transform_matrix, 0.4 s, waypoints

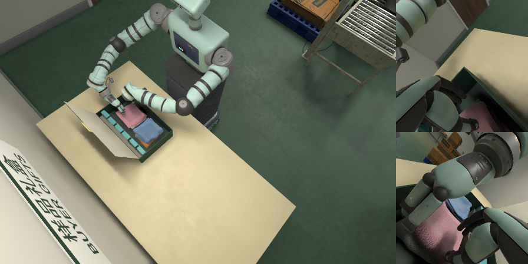R 558 -84 89, 1 16 -99, 1 99 16, 39, tips 13 14 105, 18 65 105, 3 66 105. L 480 -83 89, 1 16 -99, 1 99 16, 40, tips 12 -14 105, 17 -66 105, 3 -66 105. Base. Camera 782 624 1257, -34 -23 -91, -68 73 7
right matrix: -1.000 0.006 0.006 0.558 0.006 0.987 0.163 -0.084 -0.005 0.163 -0.987 0.089; gripper: 0.039; thumb: 0.013 0.014 0.105; index: 0.018 0.065 0.105; middle: 0.003 0.066 0.105
left matrix: -1.000 0.006 0.005 0.480 0.007 0.987 0.163 -0.083 -0.004 0.163 -0.987 0.089; gripper: 0.040; thumb: 0.012 -0.014 0.105; index: 0.017 -0.066 0.105; middle: 0.003 -0.066 0.105
base: 0.000 0.000 0.000

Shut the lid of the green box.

right matrix: -1.000 0.006 0.004 0.558 0.006 0.998 0.059 -0.083 -0.004 0.059 -0.998 0.112; thumb: 0.013 0.013 0.105; middle: 0.003 0.065 0.105
left matrix: -1.000 0.006 0.004 0.480 0.006 0.998 0.059 -0.082 -0.004 0.059 -0.998 0.111; thumb: 0.012 -0.013 0.105; index: 0.017 -0.065 0.105; middle: 0.003 -0.065 0.105
base: 0.000 -0.001 0.000
